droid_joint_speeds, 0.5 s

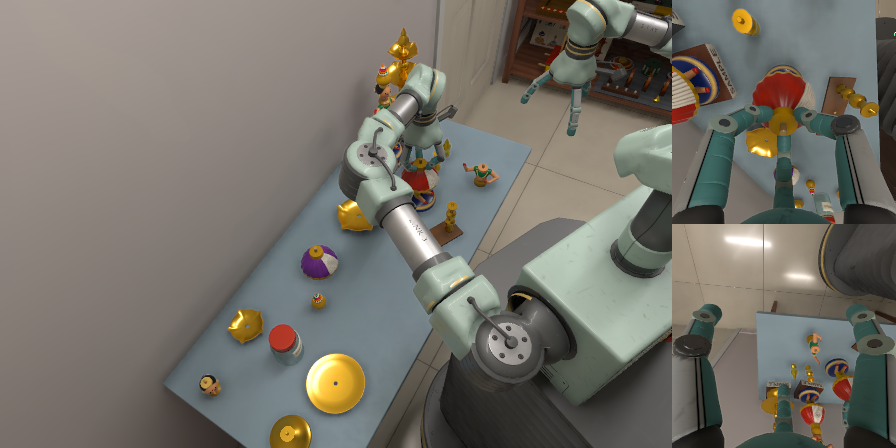R joints 95 65 -75 109 -133 137 84, 429 -368 234, 0 0 -100, 0 100 0, 142, tips 0 -82 147, 71 41 147, -71 41 147. L joints 99 1 -101 68 -108 100 -114, 549 -49 151, 0 -1 -100, -86 -51 0, 28, tips 0 21 147, 20 -11 146, -19 -11 146. Torso joints 307. Base. Camera -74 477 1048, 54 -23 -81, -53 -84 -11

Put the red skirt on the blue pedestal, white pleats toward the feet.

[0.00, 0.00, 0.00, 0.00, 0.00, 0.00, 0.00, 0.00, 0.000, 0.000, 0.000, 0.000, 0.000, 0.000, 0.000, 0.000, 0.000, -0.04, 0.00, -0.01, 0.00, -0.01, -0.03, 0.02, 0.91, 0.000, 0.000, 0.000, 0.000, 0.000, 0.000, 0.000, 0.000, 0.000, 0.000, 0.000, 0.000, 0.000]
